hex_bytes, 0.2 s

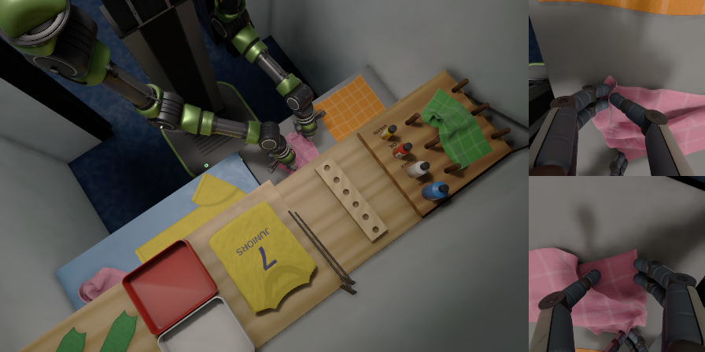R 66 1378 319, -2 100 1, -82 -2 58, 45, tips 0 -32 145, 12 31 147, -12 31 146. L 153 1379 434, 0 100 0, 51 0 -86, 0, tips 0 -2 143, 12 -17 146, -12 -17 146. Base. Camera 1376, 0 98 19, 100 0 0

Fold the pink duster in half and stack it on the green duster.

808801809800800800A1A800800800800800800800800800800800800800800800FFF800800800800800800800800800800800800
